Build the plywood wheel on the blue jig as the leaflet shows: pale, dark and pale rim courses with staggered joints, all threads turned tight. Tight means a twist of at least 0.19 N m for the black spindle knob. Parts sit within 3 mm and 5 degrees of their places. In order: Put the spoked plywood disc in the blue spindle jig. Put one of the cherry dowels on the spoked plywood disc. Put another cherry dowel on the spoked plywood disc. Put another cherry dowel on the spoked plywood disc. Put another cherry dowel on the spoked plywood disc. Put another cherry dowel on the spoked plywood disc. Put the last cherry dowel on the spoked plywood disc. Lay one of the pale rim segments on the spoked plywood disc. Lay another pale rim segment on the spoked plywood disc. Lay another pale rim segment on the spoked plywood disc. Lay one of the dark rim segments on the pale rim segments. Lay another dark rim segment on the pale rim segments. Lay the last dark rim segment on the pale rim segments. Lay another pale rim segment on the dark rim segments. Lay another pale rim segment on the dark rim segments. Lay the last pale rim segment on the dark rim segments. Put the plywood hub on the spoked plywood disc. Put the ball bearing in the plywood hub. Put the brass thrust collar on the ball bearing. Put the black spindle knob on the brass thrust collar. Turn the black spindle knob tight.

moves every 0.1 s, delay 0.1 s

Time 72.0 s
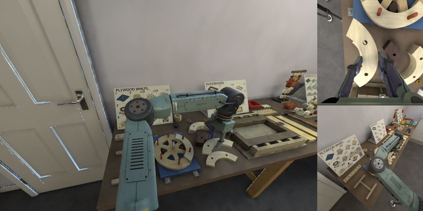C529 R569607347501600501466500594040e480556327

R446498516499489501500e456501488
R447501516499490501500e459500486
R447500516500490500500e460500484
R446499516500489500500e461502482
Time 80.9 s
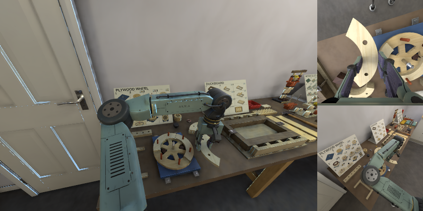C529 R554606336501600500400501500040e467553321

R460500491499458501500e464505483
R458500492499458500500e463498476
R456500491499459500500e461497471
R455501490499460501500e462507473
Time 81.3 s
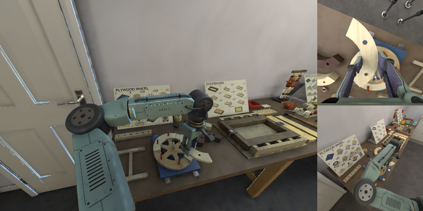C529 R536606332501600500419500441040e450553313

R455504490500462501500e463507470
R457507491500467501500
R470510493499477500500
R484513496499487500500
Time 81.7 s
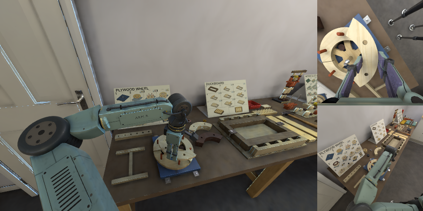C529 R516609328501600500463500407040e431556297

R495509499500494501500
hold
hold
hold
